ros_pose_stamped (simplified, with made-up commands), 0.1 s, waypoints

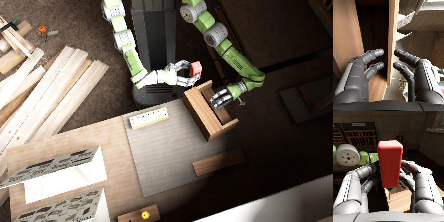R 458 197 1145, -19 97 -16, 98 19 0, 35, tips 18 -23 145, 18 28 147, -18 28 146, -18 -23 144. L 542 310 961, 43 -87 -24, 11 -21 97, 23, tips 18 19 147, 18 -19 146, -18 -19 147, -18 19 146. Base. Camera 1091 74 2208, -38 -1 -92, 2 100 -2
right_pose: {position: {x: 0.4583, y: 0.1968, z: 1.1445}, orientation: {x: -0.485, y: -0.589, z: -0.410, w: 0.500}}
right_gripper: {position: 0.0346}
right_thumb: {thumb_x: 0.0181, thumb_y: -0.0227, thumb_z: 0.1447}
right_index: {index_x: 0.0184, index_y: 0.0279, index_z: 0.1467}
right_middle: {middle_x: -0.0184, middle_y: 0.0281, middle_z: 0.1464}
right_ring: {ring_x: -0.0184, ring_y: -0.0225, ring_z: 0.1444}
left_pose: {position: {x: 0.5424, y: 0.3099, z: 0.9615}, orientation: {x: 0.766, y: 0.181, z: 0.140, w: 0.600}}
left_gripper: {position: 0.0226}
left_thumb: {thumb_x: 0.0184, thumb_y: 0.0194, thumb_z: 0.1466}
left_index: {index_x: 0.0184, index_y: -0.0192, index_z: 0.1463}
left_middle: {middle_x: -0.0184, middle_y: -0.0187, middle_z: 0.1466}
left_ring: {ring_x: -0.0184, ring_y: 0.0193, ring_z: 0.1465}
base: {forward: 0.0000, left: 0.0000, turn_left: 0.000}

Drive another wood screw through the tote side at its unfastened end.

right_pose: {position: {x: 0.4579, y: 0.1971, z: 1.1504}, orientation: {x: -0.484, y: -0.588, z: -0.411, w: 0.501}}
right_gripper: {position: 0.0196}
right_thumb: {thumb_x: 0.0191, thumb_y: 0.0148, thumb_z: 0.1239}
right_index: {index_x: 0.0184, index_y: -0.0268, index_z: 0.1108}
right_middle: {middle_x: -0.0184, middle_y: -0.0257, middle_z: 0.1116}
right_ring: {ring_x: -0.0184, ring_y: 0.0258, ring_z: 0.1141}
left_pose: {position: {x: 0.5411, y: 0.3092, z: 0.9624}, orientation: {x: 0.764, y: 0.180, z: 0.141, w: 0.604}}
left_gripper: {position: 0.0232}
left_thumb: {thumb_x: 0.0184, thumb_y: 0.0193, thumb_z: 0.1464}
left_index: {index_x: 0.0184, index_y: -0.0199, index_z: 0.1462}
left_middle: {middle_x: -0.0184, middle_y: -0.0194, middle_z: 0.1466}
left_ring: {ring_x: -0.0184, ring_y: 0.0198, ring_z: 0.1464}
base: {forward: -0.0004, left: 0.0005, turn_left: 0.000}
